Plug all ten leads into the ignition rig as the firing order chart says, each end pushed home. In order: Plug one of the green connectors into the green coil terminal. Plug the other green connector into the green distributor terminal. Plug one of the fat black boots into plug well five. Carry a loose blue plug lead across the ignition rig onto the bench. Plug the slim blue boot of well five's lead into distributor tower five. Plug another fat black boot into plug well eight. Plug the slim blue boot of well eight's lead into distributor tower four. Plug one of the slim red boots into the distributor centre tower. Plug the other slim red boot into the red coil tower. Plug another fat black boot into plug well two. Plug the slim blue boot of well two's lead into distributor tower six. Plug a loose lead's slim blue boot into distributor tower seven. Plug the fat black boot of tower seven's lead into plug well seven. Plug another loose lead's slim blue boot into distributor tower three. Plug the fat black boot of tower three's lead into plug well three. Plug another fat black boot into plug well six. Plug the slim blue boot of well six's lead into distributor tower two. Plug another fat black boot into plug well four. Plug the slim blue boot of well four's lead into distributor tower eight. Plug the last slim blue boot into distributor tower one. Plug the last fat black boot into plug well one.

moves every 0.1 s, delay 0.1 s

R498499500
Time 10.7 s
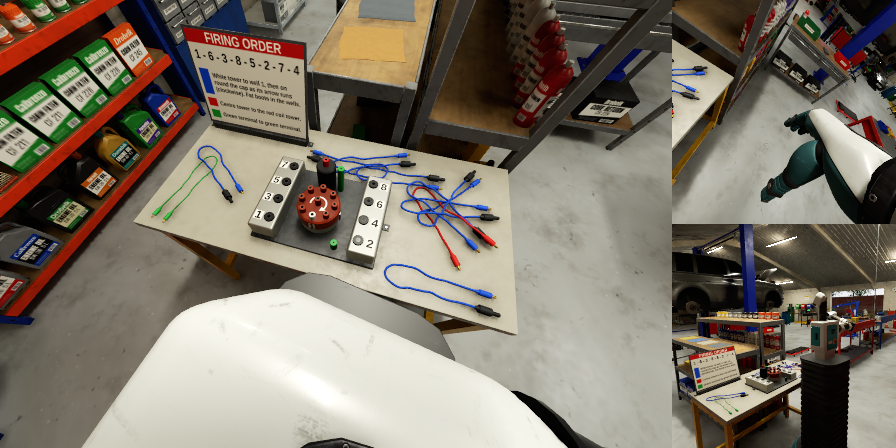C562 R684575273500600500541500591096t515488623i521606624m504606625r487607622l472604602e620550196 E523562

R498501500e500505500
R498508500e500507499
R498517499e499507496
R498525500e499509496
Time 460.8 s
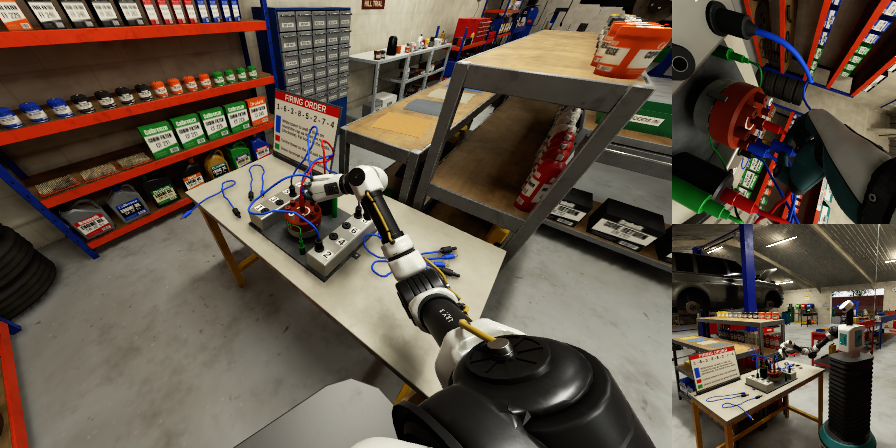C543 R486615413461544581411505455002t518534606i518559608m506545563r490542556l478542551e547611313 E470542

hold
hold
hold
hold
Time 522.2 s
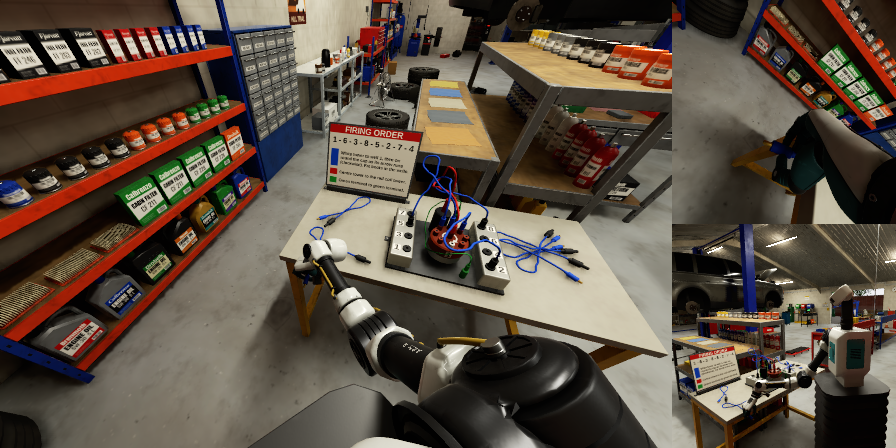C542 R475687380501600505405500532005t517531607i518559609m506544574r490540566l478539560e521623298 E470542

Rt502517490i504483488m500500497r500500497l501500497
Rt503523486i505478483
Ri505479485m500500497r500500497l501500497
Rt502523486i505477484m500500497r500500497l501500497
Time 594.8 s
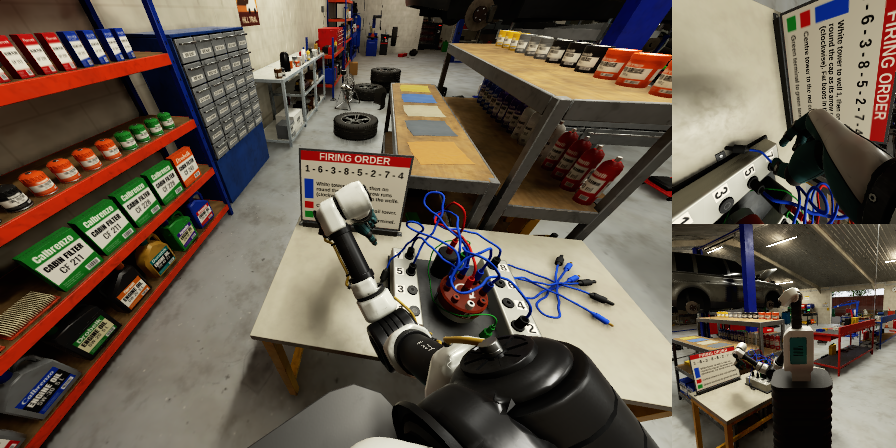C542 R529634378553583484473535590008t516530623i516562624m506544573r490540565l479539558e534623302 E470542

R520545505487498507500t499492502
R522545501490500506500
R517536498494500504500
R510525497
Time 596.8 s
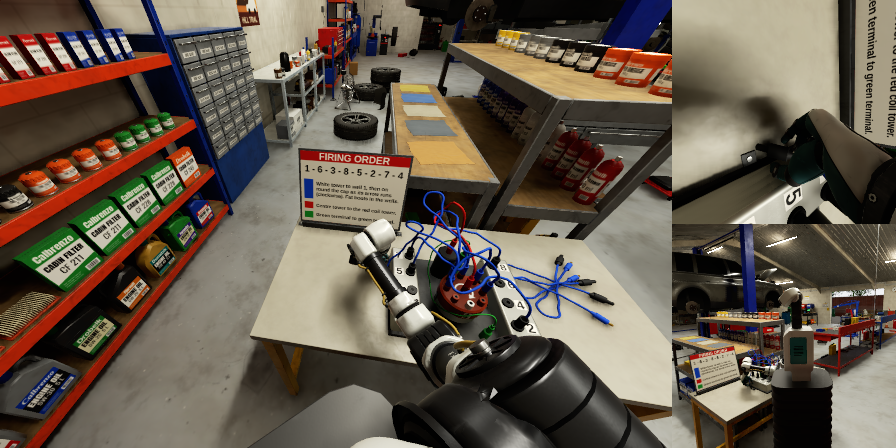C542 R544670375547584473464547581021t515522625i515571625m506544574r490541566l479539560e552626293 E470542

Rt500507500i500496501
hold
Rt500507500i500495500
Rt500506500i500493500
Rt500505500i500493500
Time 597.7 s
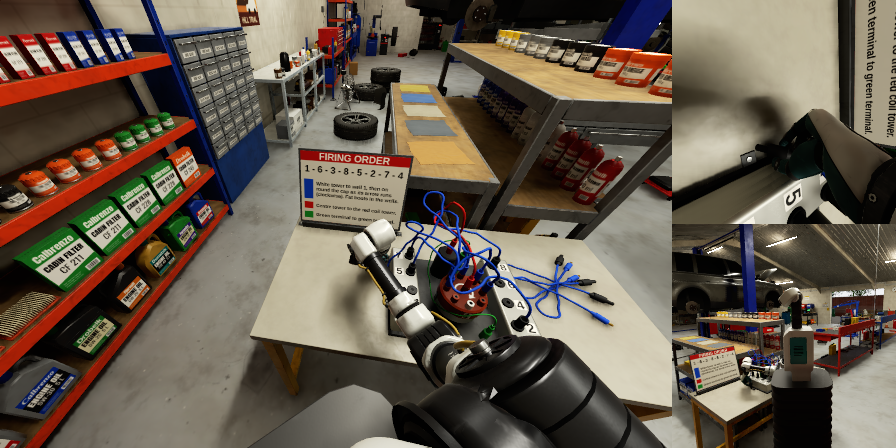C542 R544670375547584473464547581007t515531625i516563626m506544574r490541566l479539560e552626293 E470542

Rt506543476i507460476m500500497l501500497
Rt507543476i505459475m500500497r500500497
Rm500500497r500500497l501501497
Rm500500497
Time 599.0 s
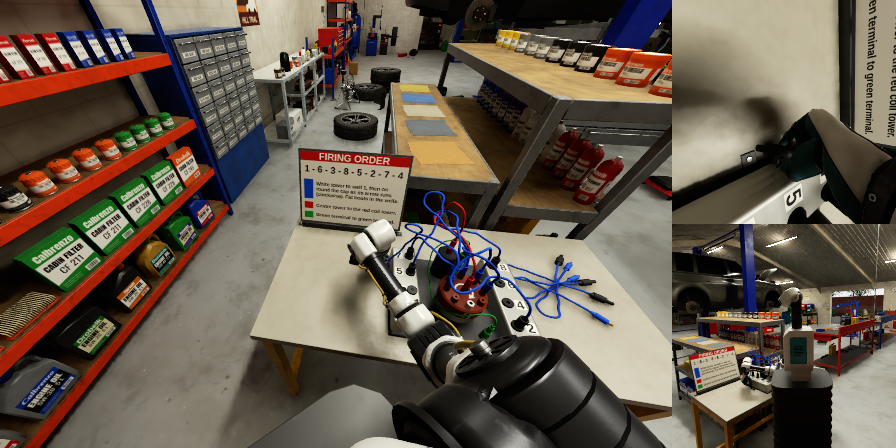C542 R544671375547584473464547581005t514534624i516563625m506545563r490542556l478541551e552626293 E470542

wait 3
R500498498
hold
hold
R499498499
hold
hold
R495486501t509541477i509458475r500501499
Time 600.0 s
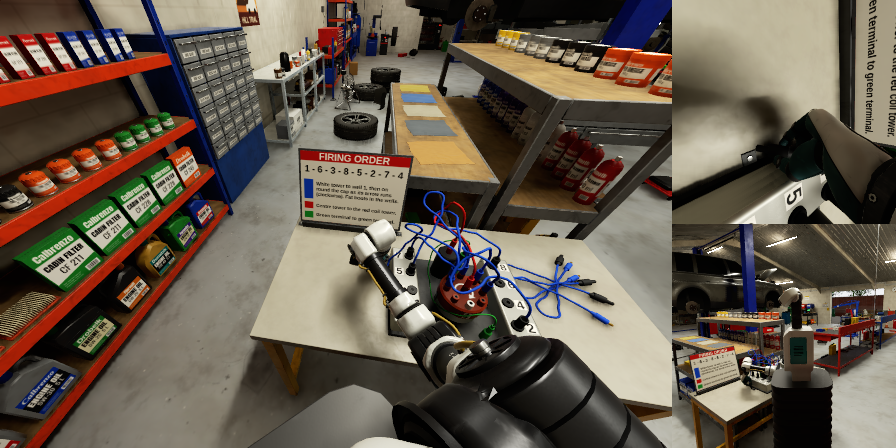C542 R544671374547584473464547581005t514534624i516563625m506545563r490542556l478541551e552626293 E470542

R490473502501500500500
R487459502503500499500
R488454498505500499500
R493459495510500498500
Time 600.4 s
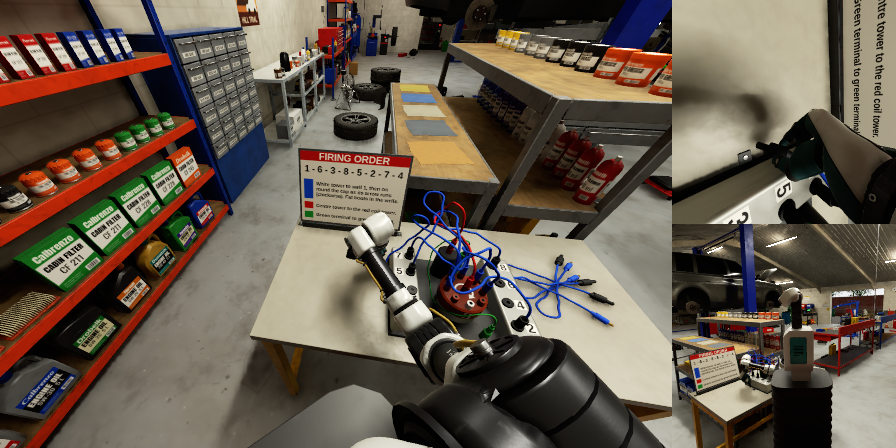C542 R540659375548584475464545582005t518533624i515563625m506545563r490543556l478542551e550625295 E470542

R498470492515500496500
R502476488518499495500
R503477487520499495500
R504478486520498495500
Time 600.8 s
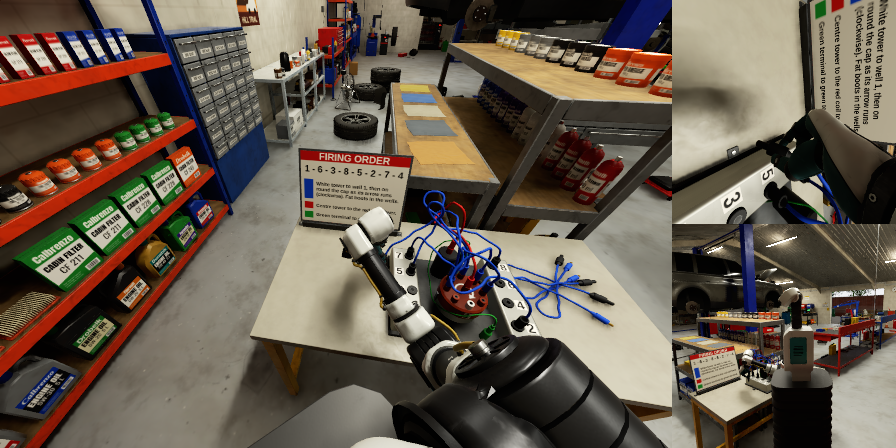C542 R540647373552585494465528589005t519534624i515563625m506545563r490543556l478542551e553629286 E470542

R505480486519497495500t503541477
R507482484519496494500
R510485481519496493500
R519488472517495491500
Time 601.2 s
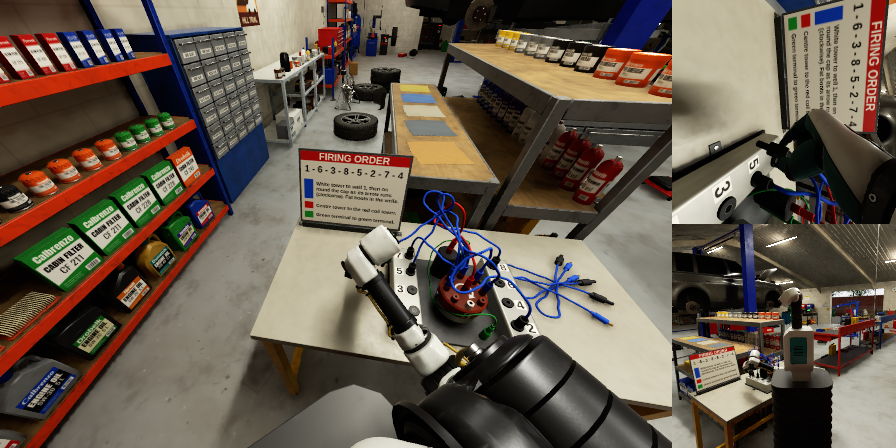C542 R543639368558579519462505592005t518534624i515563625m506545563r490543556l478542551e558632271 E470542

R528492464514494489500
R533503462511494490500
R532514465509496492500
R524521476505497495500
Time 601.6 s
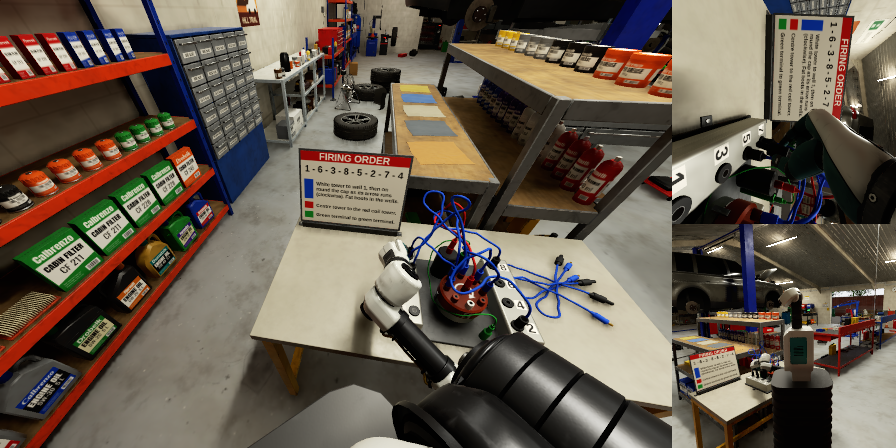C542 R554638355566565538455494589005t518534624i515563625m506545563r490543556l478542551e582622252 E470542

R514520487
R505512495
R500505499t503540478
hold
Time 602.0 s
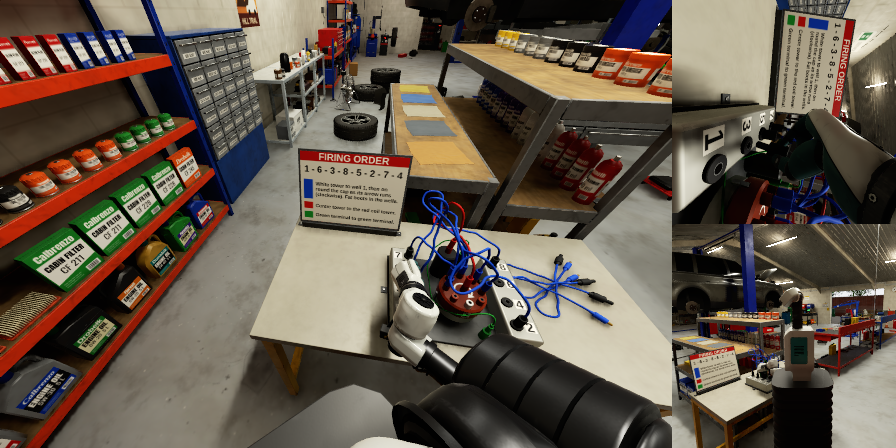C542 R560645350567562541453492588005t517534624i515563625m506545563r490543556l478542551e587617247 E470542

R499499500
hold
hold
hold
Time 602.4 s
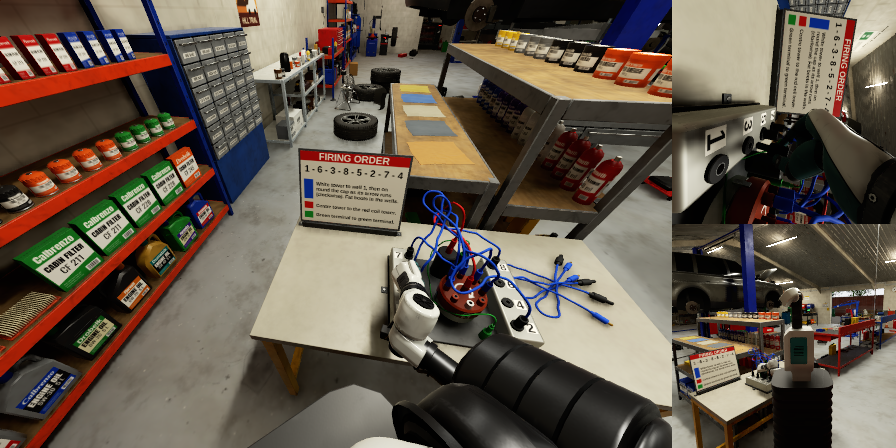C542 R560645350567562541453493588005t516534624i515563625m506545563r490543556l478542551e588617247 E470542

hold
hold
hold
hold
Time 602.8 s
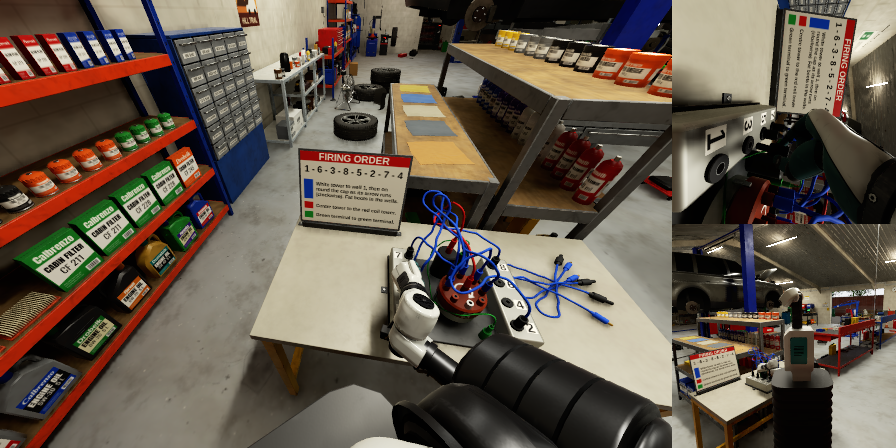C542 R560645350567562541453493588005t515534624i515563625m506545563r490543556l478542551e588617247 E470542

R498500501501500497500
R497502501501500493500
R496503501501500490500
R496503501501500491500i509457474
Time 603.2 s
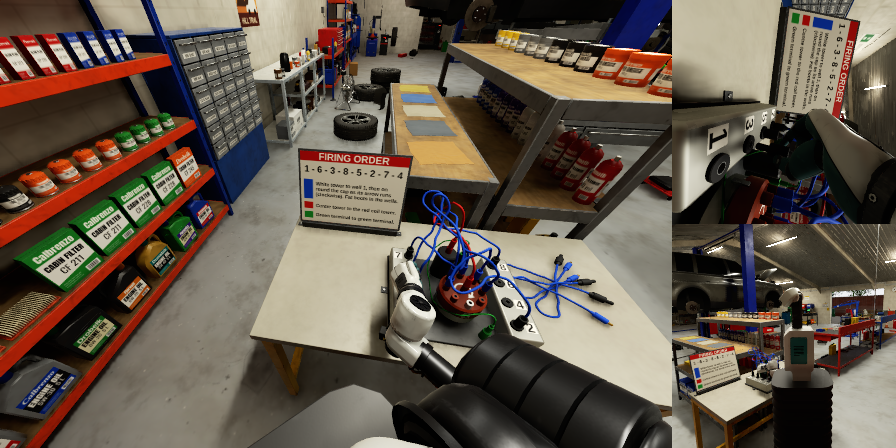C542 R560646350572556541453496588005t515534624i515563625m506545563r490543556l478542551e582621245 E470542

R497506500501500494500
R498508500
R499507500
R499505500
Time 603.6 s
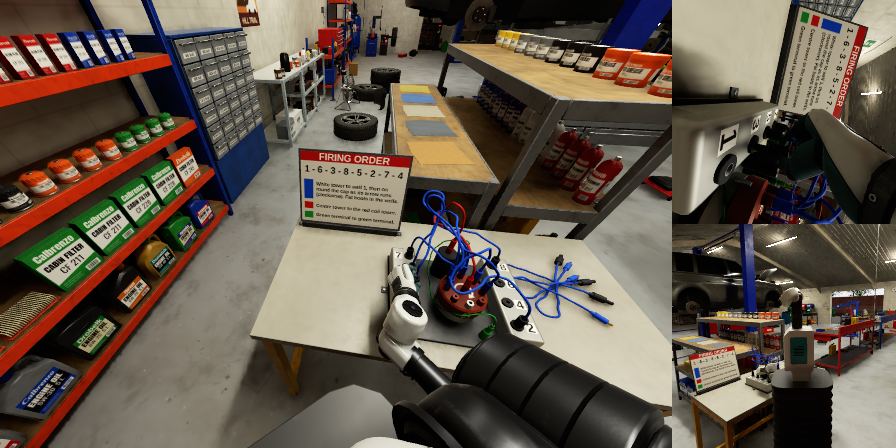C542 R560648350575552541453498588005t514534624i516563625m506545563r490543556l478542551e578624243 E470542

R498503500
R498503500
hold
hold
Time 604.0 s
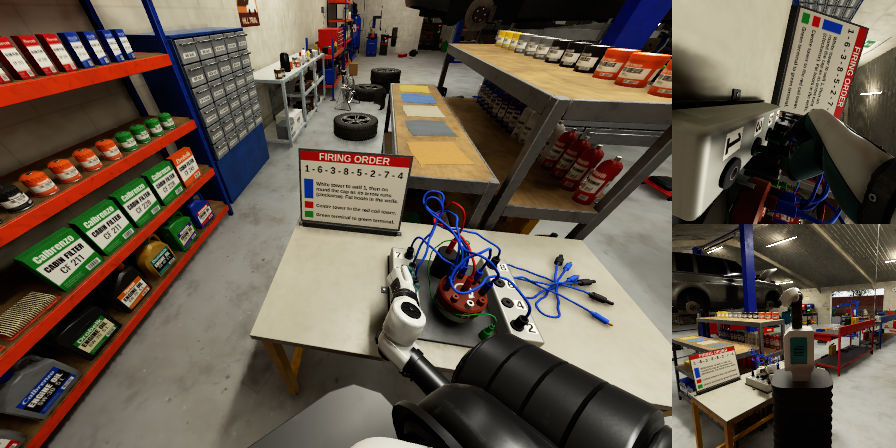C542 R559650350574552542453497588005t513534623i516564625m506545563r490543556l478542551e577624243 E470542

hold
hold
hold
Rt508539479i509457474
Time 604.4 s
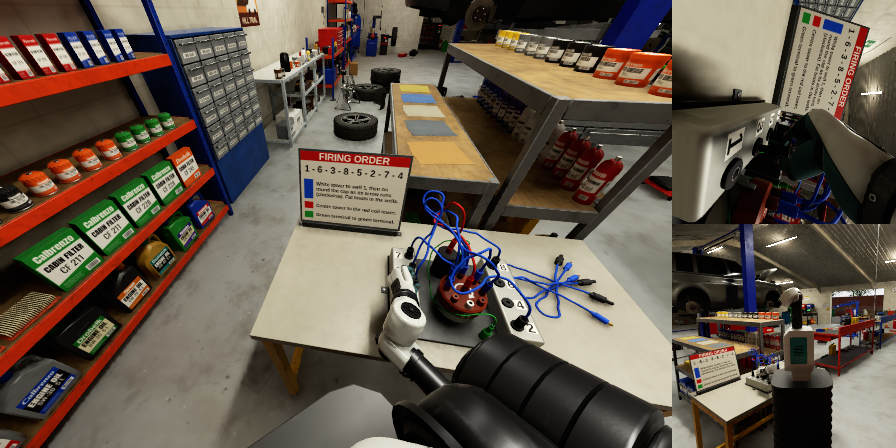C542 R559650350574552542453497588005t514534623i516564625m506545563r490543556l478542551e577624243 E470542

hold
hold
hold
hold
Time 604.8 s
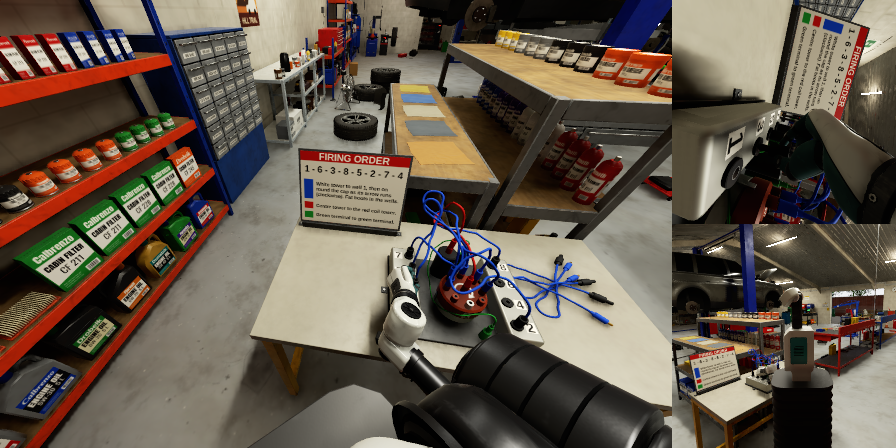C542 R559650350574552542453497588005t515534624i515563625m506545563r490543556l478542551e577624243 E470542

R499499500
hold
R499499500500500501500
R500499500497499505500
R500500500495498509500
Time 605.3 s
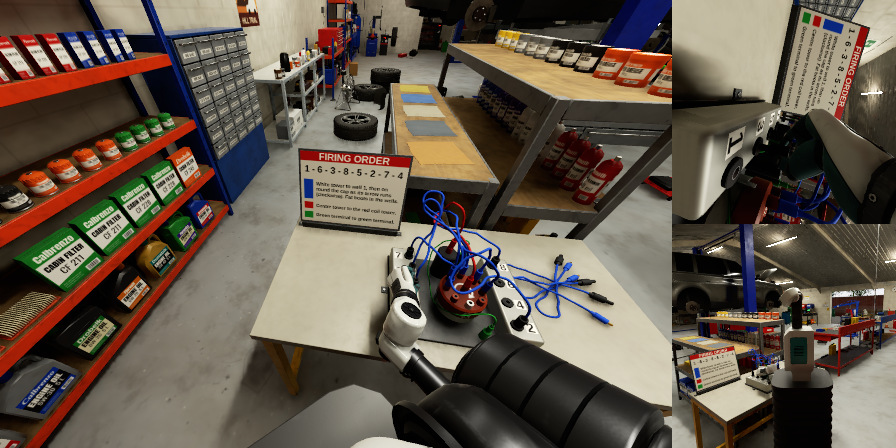C542 R560650350574554541453497588005t515534624i515563625m506545563r490543556l478542551e579623244 E470542

R501500500493497512500
R501502500493496511500
R500506499497495508500
R500510498500494504500
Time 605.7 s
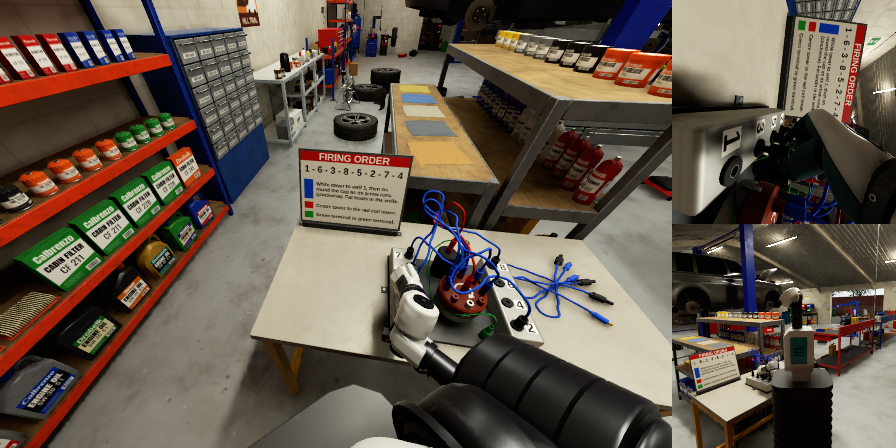C542 R560651351563567540448497586005t513534623i515564625m506545563r490543556l478542551e592614249 E470542

R501514497502493503500t511539479
R501514497502492502500
R501516497500491502500t509540478i509458476
R502517499499490501500
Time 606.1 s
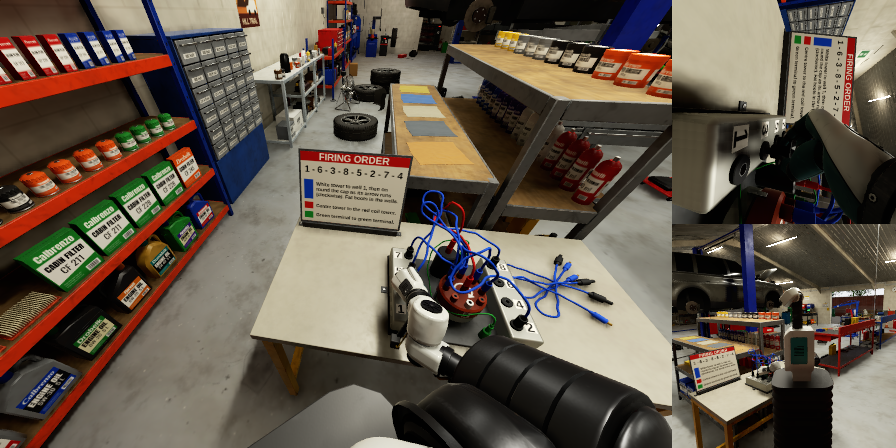C542 R559653350555567549440491579004t510535623i515563625m506545563r490543556l478542551e599606250 E470542

R504513501499489500500
R504510502498490499500
R504506504496494499500
R503502505496498498500
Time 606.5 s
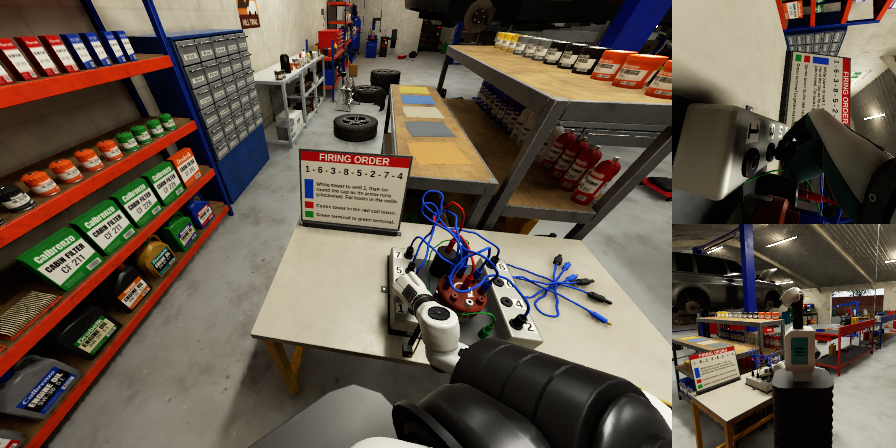C542 R560655350548567557429491570001t504537621i516561624m506545562r490543556l478542551e608595257 E470542

R502499506496499497500
R501498506497500497500
R501498505498500498500t514538479
hold
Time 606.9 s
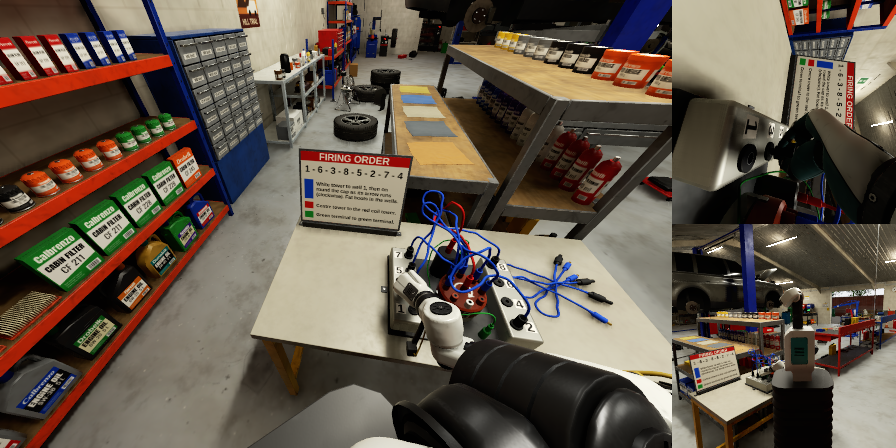C542 R560654350549568554428496570002t507536622i517561624m506545563r490543556l478542551e610591260 E470542

hold
hold
Rt511538480i506462479
R499500503t505519493i502480492
R498499502t500499500i500501500
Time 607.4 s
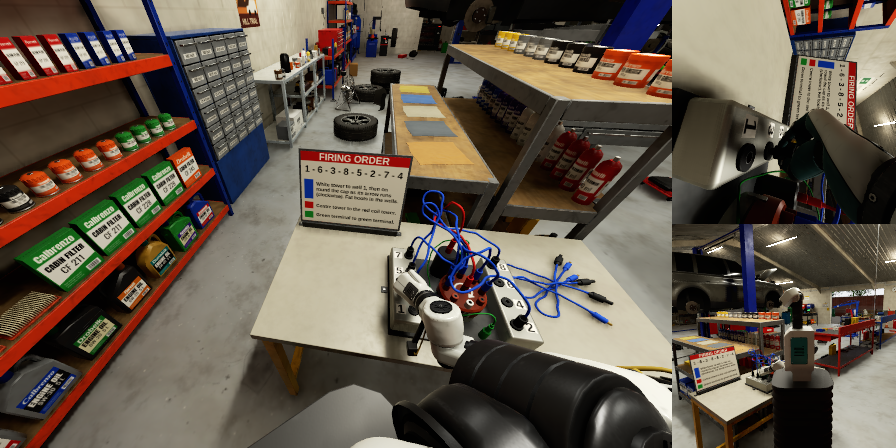C542 R560654349549569554428496569002t507536622i517561625m506545563r490543556l478542551e610591260 E470542

R498499501500501500500t500498500i500503500
Rt501497500i501505500
Rt503490500i499510500m500499503r500498502l500499502
Rt507488501i499511501m500499506r500499503l500499503
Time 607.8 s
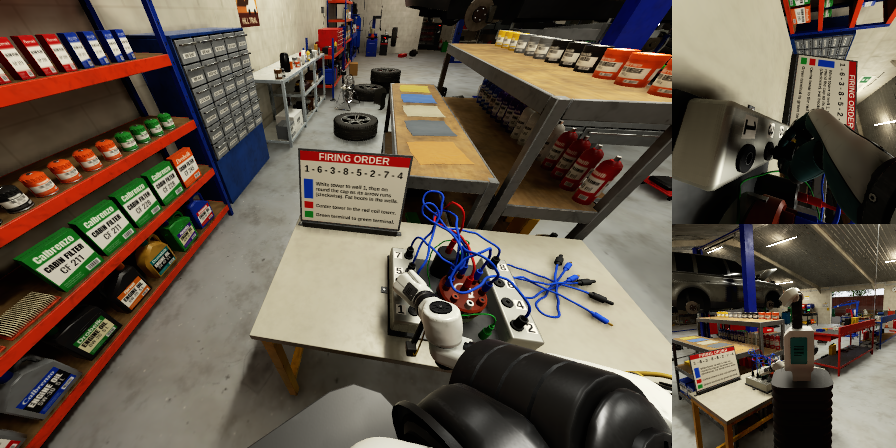C542 R559654349549569554429496570010t508530623i517566625m506545563r490543556l478541551e609592258 E470542

Rt507491502i498507501r500498507l501498506
Rt505497501i499500500m500500506l500500504
Rt502501501i499497500m500500506r500499503l500499502
Rr500500502l500500502
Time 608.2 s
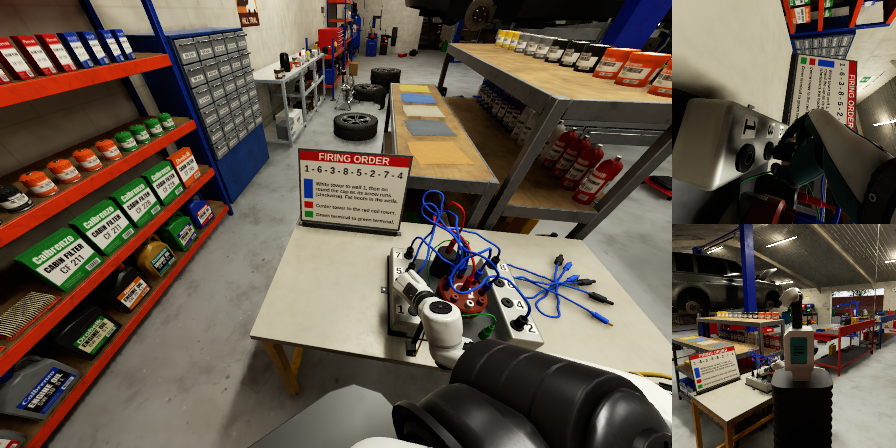C542 R559654349549569554429496570020t514522624i515571625m506544571r490541562l478540556e609592258 E470542

Rr500500502
Rm500500501
Rm500500501r500500502l500500502
R497500502r500500502
hold
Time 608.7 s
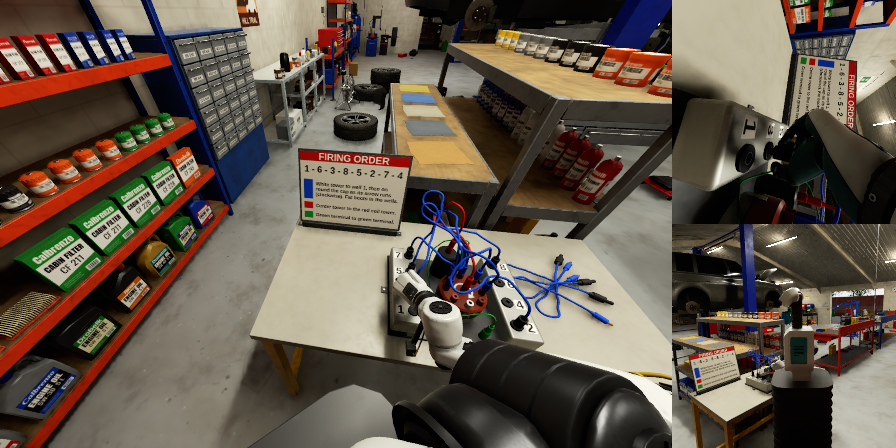C542 R559654349549569554429496570019t514523625i515570625m507543574r490541565l478540558e608593258 E470542

Rl501500501
hold
hold
R498497502501499498500
R499495503501499496500
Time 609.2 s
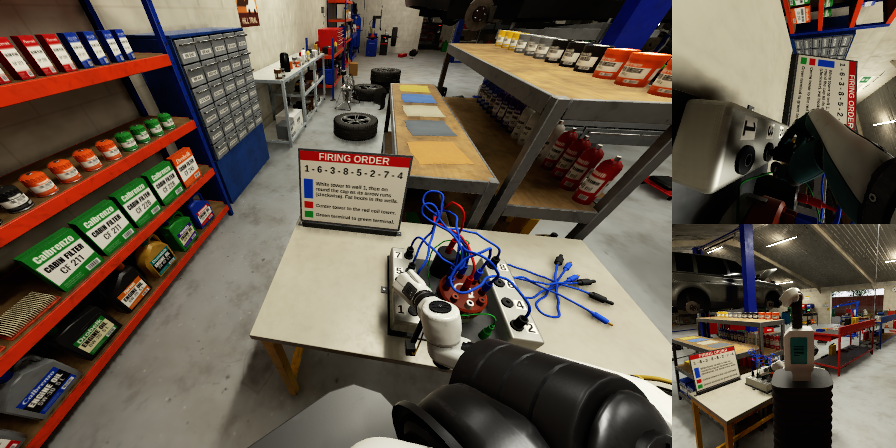C542 R559654349549568554428496570019t514523625i515570625m507543574r490541566l479539560e608594257 E470542

R499493504501499495500
R499493504501500495500
R499495503
R499498502500500499500
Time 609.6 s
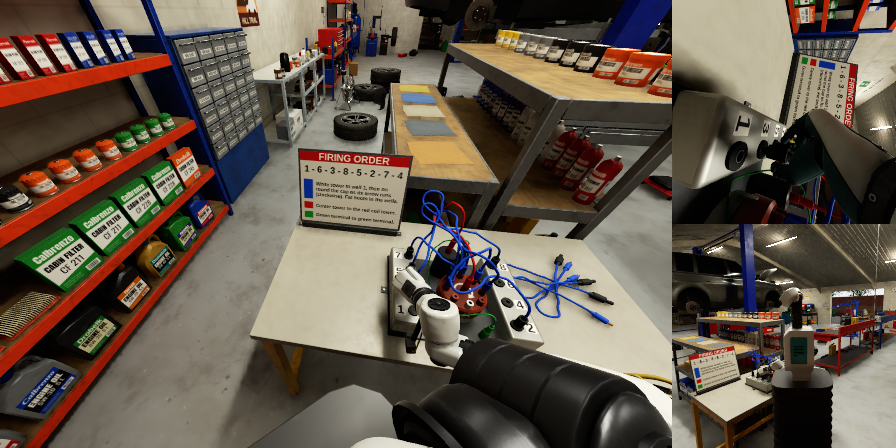C542 R560651351553564555428500569019t514523625i515570625m507543574r490541566l479539560e608594258 E470542

hold
Rt501506500i500495500
hold
Ri500495500
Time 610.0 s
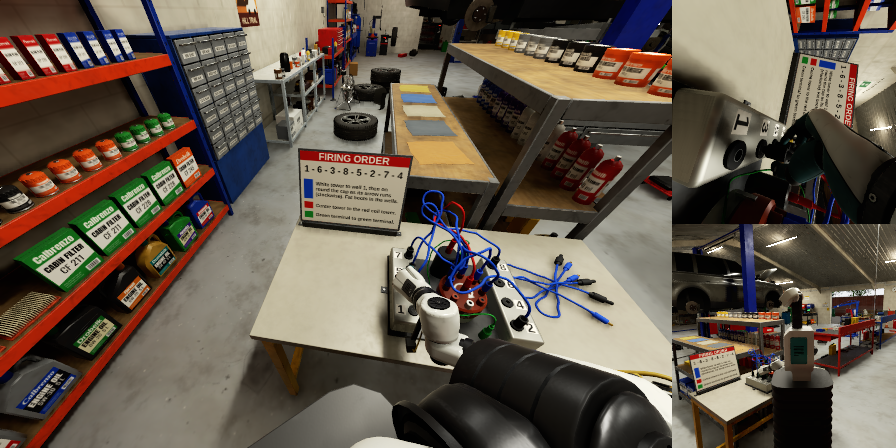C542 R560652351553564555428500569013t515527625i515567625m507543574r490541566l479539560e608594258 E470542

Rt500501500i500495500
Ri500495500
Ri500495500
hold
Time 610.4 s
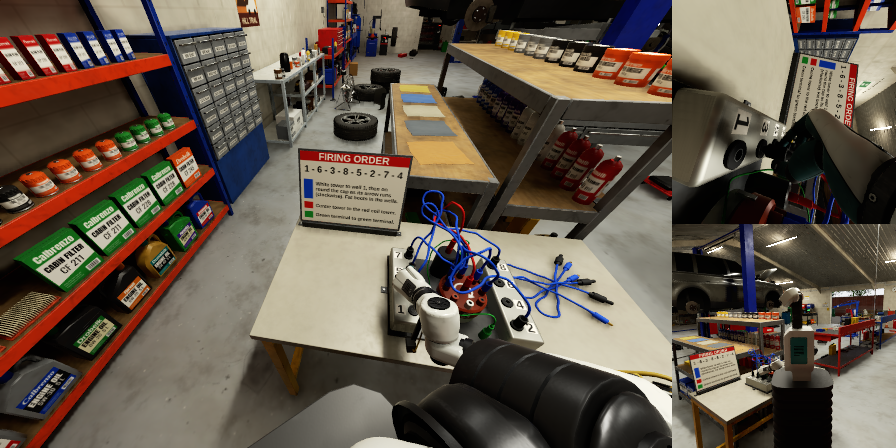C542 R560651351553564555428500569011t515527625i515562626m507544574r490541566l479539560e608594258 E470542

Rt502519495i503484495m500500499r500500499l500500499
Rt504535486i506470485m500500497r500500497l500500497
Rt506546476i509460475
Rm500500497r500500497
Ri509460475m500500497r500500497l501501498
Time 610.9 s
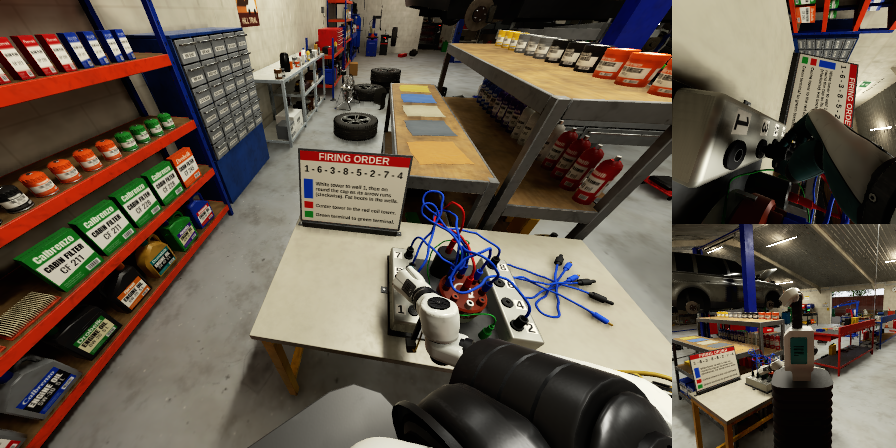C542 R560652351553564555428500569007t515530624i516560625m507544571r490540563l479540557e608594258 E470542

Rm500500497l501501498
Rm500500497r500500497l501501498
Rt506543477i509458474m500500497r500500497l500500498
hold
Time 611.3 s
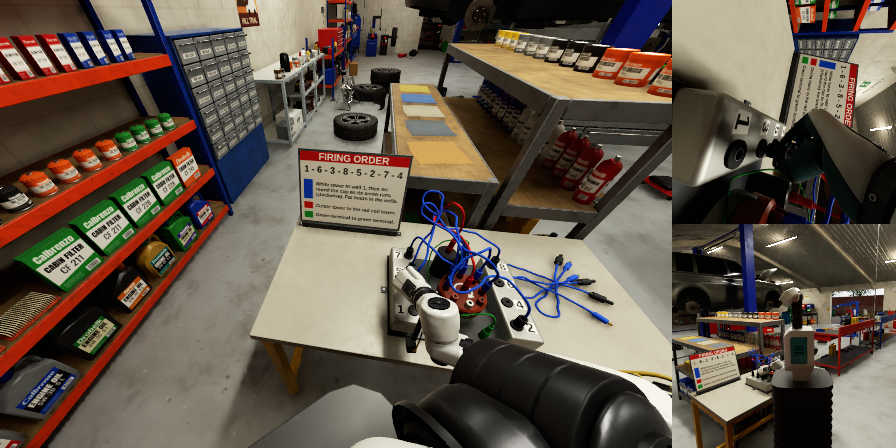C542 R560652351553564555428500569006t515531624i515561625m507544568r490541560l479541554e608594259 E470542

Rm500500497r500501497l500500498
R497500501
Rm500500497l500501498
hold
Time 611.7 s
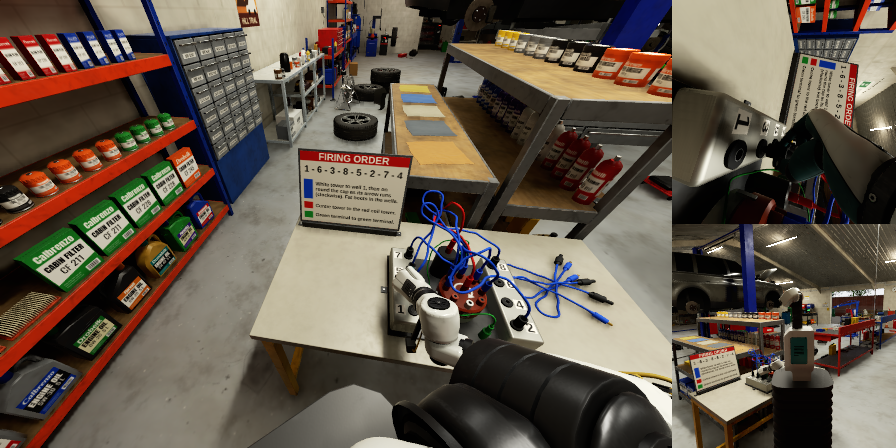C542 R560652351553564555428500569007t515531624i516561625m507544564r491541557l479541552e607594258 E470542

Rm500501498r499501499
hold
hold
R498499501498502502500
R498499502497505503500
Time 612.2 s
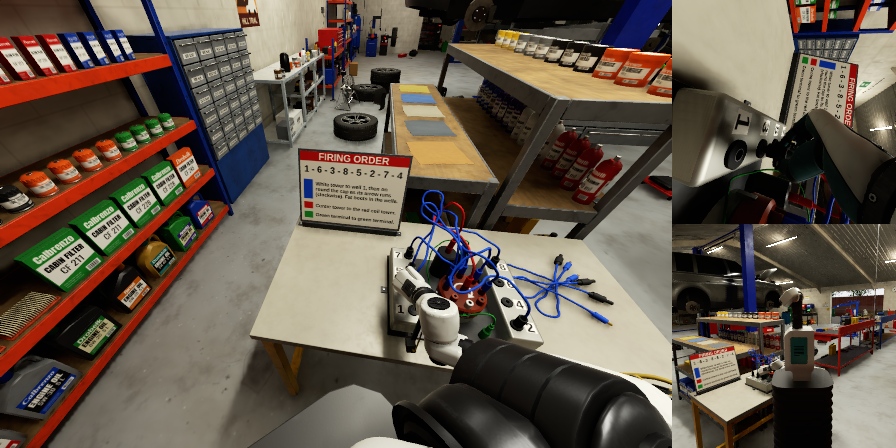C542 R560652351553565554428500570007t515531624i516561625m507545563r490542556l478541551e608594259 E470542

R498503501499506503500
R498507500502507503500
R498511500502508503500
R498514500501509502500
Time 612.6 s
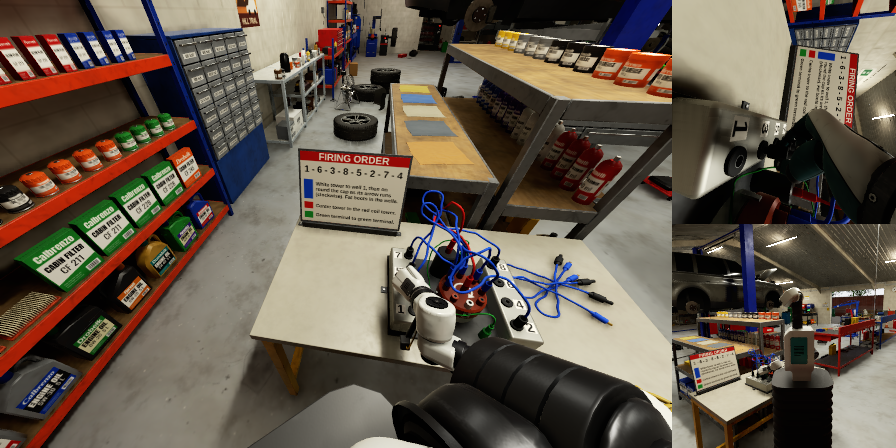C542 R559652351555566551435495576007t511531624i515561625m507545563r490542556l478541551e602603253 E470542

R499516501500510501500
R499517502499511501500
R500515502498512501500
R500513502497511500500
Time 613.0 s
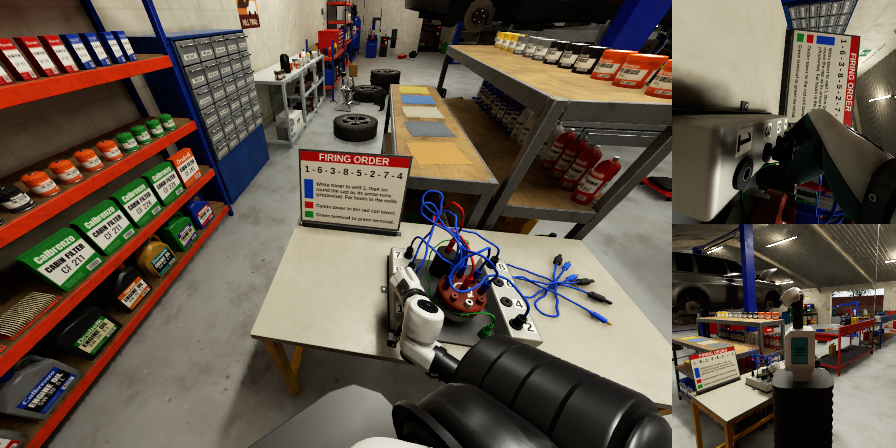C542 R559654352561566544447493584005t502532622i516560625m507545563r490542556l478541551e589616248 E470542

R501509502496507499500t518542479i509460476r500501499
R502505502495503499500
R502502502495501498500
R501499502495501498500
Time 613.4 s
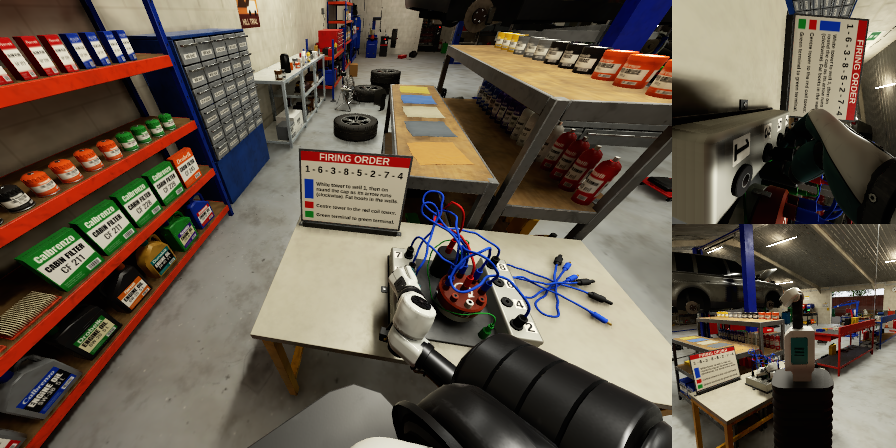C542 R559654352564567538452496588006t503531623i516559624m507545563r490543556l478541551e585619248 E470542

R501500502
hold
hold
hold
R498500501t511534487i506469484
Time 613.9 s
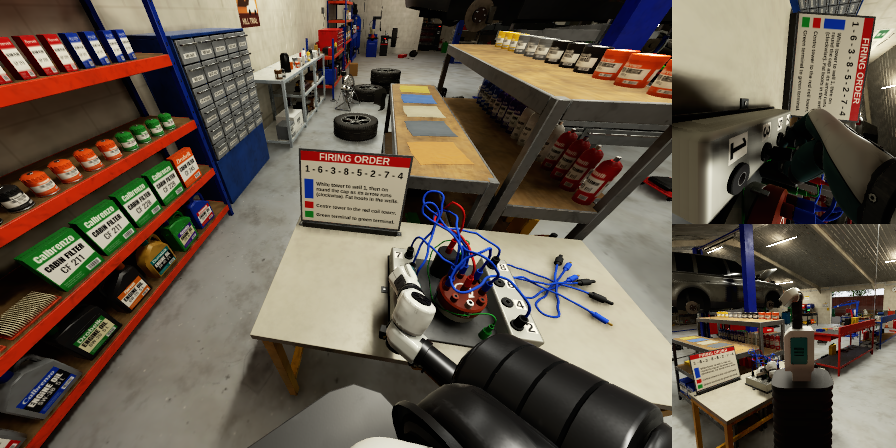C542 R559654352564568536452498588006t505530623i516559624m507545563r490543556l478541551e585619249 E470542

R497499501500500500500t504512497i502489496
R497499501t500499500i500501500
Rt501498499i500504500
Rt500497499i499506500
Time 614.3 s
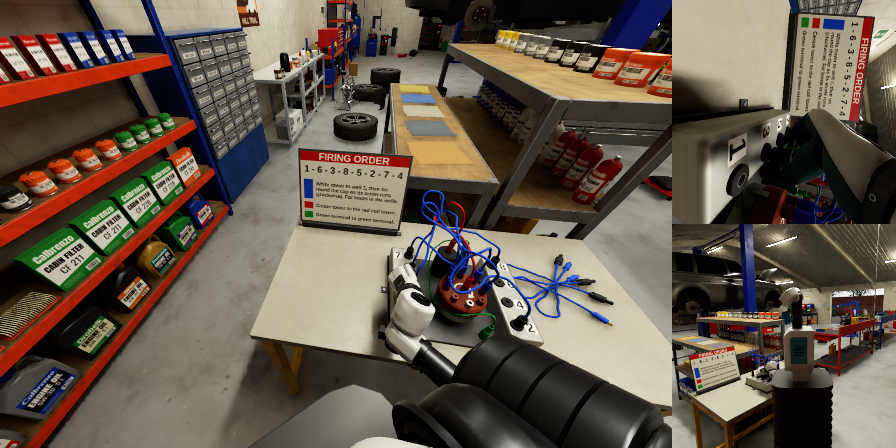C542 R559654351564568536452498588011t504526623i517560624m507545562r490543556l478541551e584620248 E470542

R498498500t506493500i499512501m500499505r500498504l500500503
Rt510495501i499508501m500499506r500499504l500499503
Rt509497501m500500506r500498507l501498506
Rt506501501m499500506
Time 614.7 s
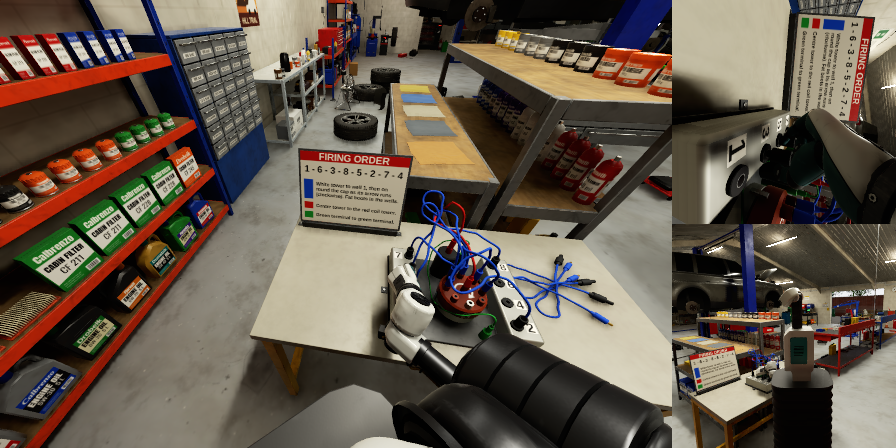C542 R559653351564568536452498588021t512521624i515570625m507544568r490541560l478540555e584620248 E470542

Rm499500505r500500504l500500503
Rt501502500m500499504r500500502l500500502
Rm500500502r500500502l500500502
Rm500500502
R500497500500500499500r500500502
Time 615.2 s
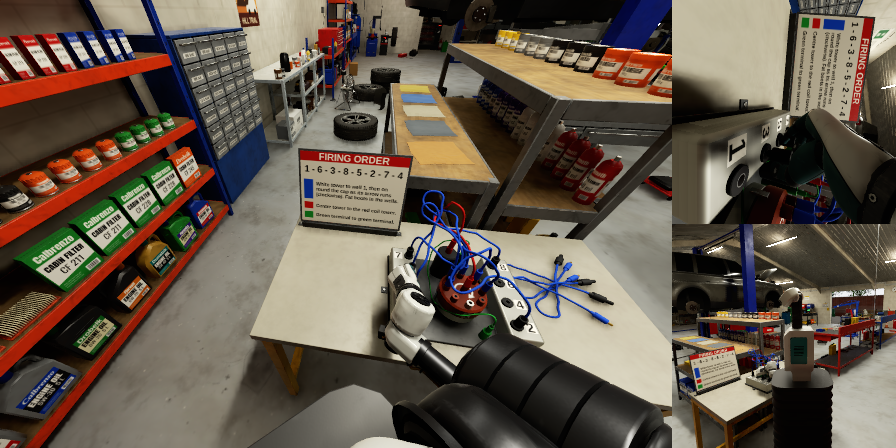C542 R559653351564568536452498588019t515523624i515570625m506543573r490540565l479539559e584620248 E470542

R501496500500500497500
R502495500501500496500
R502495500501500496500
R501496500
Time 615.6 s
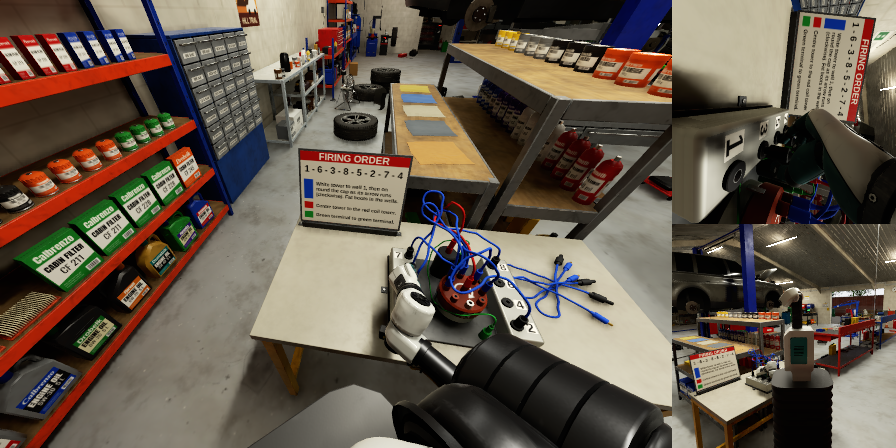C542 R560652351567565537452500588018t515523624i515570625m506543574r490541566l479540559e584620248 E470542

hold
hold
Rt500504500i499496500
hold
Ri500495500
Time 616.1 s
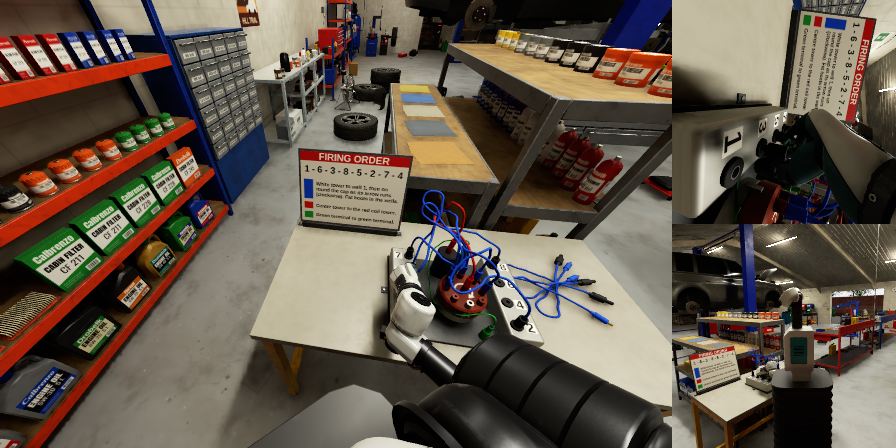C542 R560651351567564537452500588015t515526624i515568625m506543574r490541566l479540559e585620248 E470542

Rt500503500i500495500
Rt500503500i500495500
Rt500503500i500495500
Rt500503501i500499500
Rt501507498i502491497m500500499r500500499
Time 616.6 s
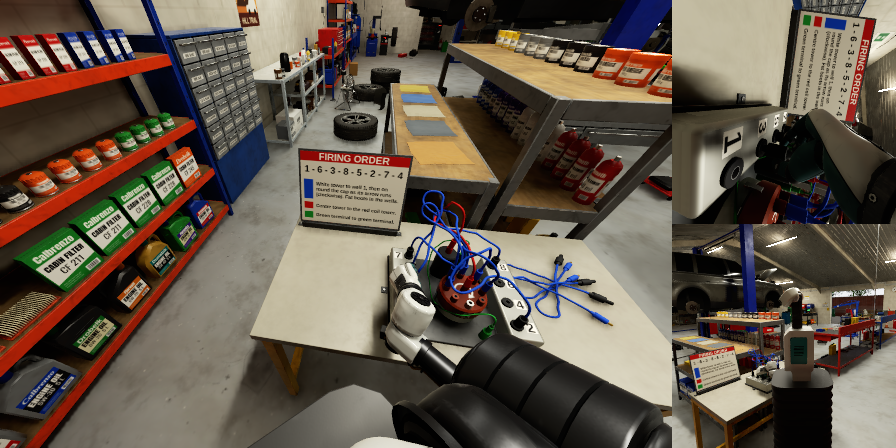C542 R560651351567564537452500588010t515528624i515564626m506543574r490541566l479540559e585620248 E470542

Rt503524491i505475489m500500497r500500497l500500498
Rt505538481i508461479
Rt505541478i506459475m500500497r500500497l501500497
Ri503459475m500500497r500500497
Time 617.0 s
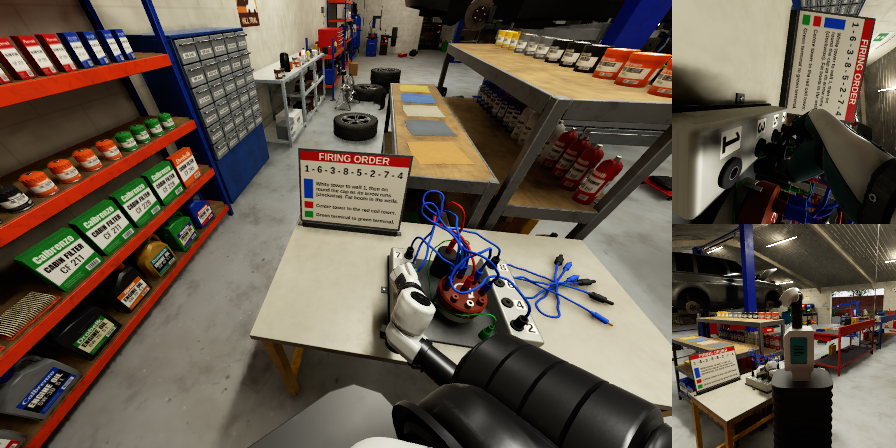C542 R560651351567564537452500588006t515531624i517562625m506544571r490540563l479540557e585620248 E470542

Rm500500497l501501498
Rt507540479m500500497r500500497l500500498
R498499501m500500497l500500498
Rm500500497r500500497l500500498
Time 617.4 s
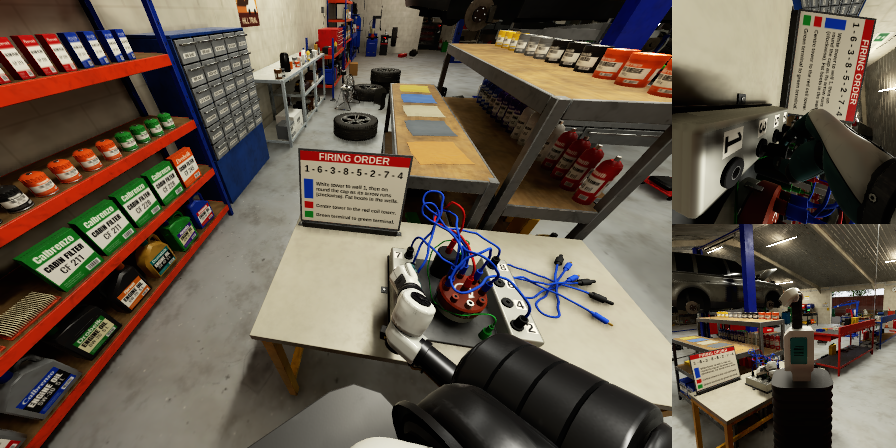C542 R560651351567564537452500588006t514532624i516562625m506544568r490540560l479540555e585620248 E470542

hold
Ri508459476m500500497r500501497l500501498
hold
hold
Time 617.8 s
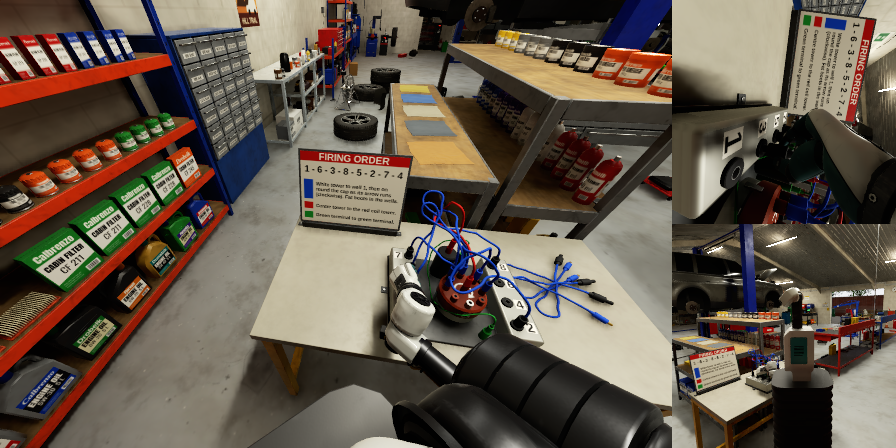C542 R560652351567564537452500588006t514532624i516562625m506544564r490541557l478541552e584620248 E470542

R499498500498497502500t508540478m500501498r499501499l500501499
R500498500497495504500
R500502500499493505500
R499507498502493504500r500502499
